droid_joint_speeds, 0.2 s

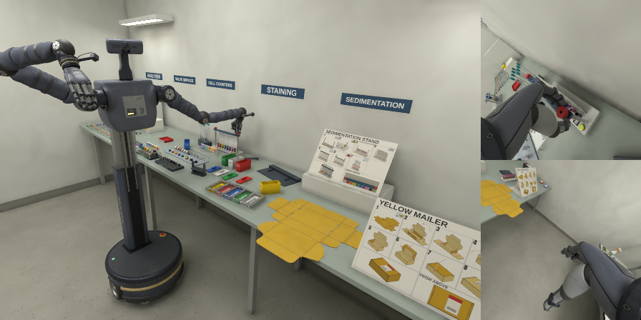R joints 9 120 21 118 109 -69 37, 426 -330 599, 0 0 -100, 100 0 0, 96, tips 15 -12 123, 21 106 124, 4 106 125, -13 107 122, -28 104 102. L joints 4 53 62 46 -18 -93 83, 102 851 200, 0 0 -100, 91 -41 0, 29, tips 15 -25 125, 24 -69 125, 6 -68 125, -10 -40 65, -22 -40 59. Torso joints 879. Base. Camera 1573 -670 777, -64 68 -36, 72 69 2

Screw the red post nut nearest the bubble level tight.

[-0.03, 0.02, 0.01, -0.01, 0.00, 0.02, 0.00, 0.00, 0.000, 0.000, 0.000, 0.000, 0.000, 0.000, 0.000, 0.000, 0.000, 0.000, 0.000, 0.000, 0.000, 0.000, 0.000, 0.08, 0.05, -0.06, -0.13, -0.03, -0.02, 0.12, 0.70, 0.000, 0.000, 0.000, 0.000, 0.000, 0.000, 0.000, 0.000, 0.000, 0.000, 0.000, 0.000, 0.004, 0.005, 0.003, 0.000, 0.000, 0.000, 0.00]
